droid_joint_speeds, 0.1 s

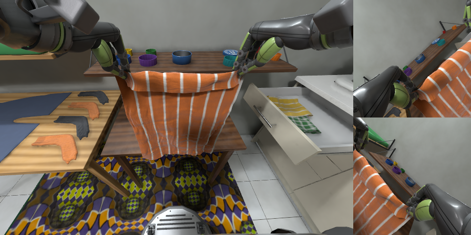R joints 130 66 -81 128 88 -72 50, 400 -179 1208, 38 14 -91, 86 32 40, 0, tips 16 40 125, 23 52 126, 4 52 126, -13 47 122, -28 49 109. L joints 140 53 -92 128 83 -72 67, 404 118 1206, 38 -12 -92, -88 25 -40, 0, tips 16 -32 124, 21 -45 124, 8 -47 125, -13 -47 122, -28 -49 109. Torso joints 362. Base. Head -2 45. Camera 102 -3 1333, 71 -2 -71, -3 -100 0

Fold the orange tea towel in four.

[0.01, -0.02, 0.02, -0.04, 0.03, -0.02, -0.03, 1.00, 0.000, 0.000, 0.000, 0.000, 0.000, 0.000, 0.000, 0.000, 0.000, 0.000, 0.000, 0.000, 0.000, 0.000, 0.000, 0.02, -0.01, 0.02, 0.01, -0.01, -0.02, -0.02, 1.00, 0.000, 0.000, 0.000, 0.000, 0.000, 0.000, 0.000, 0.000, 0.000, 0.000, 0.000, 0.000, 0.000, 0.000, 0.000, 0.000, 0.000, 0.000, 0.00, 0.00, 0.00]
